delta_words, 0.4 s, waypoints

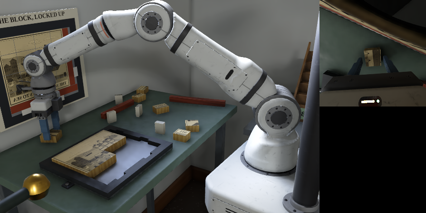R -363 431 904, 0 100 0, 10 0 99, 62. Base. Camera 461, -1 37 93, 100 4 0

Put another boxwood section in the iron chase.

R left 1 down 1 close 26 B500500500
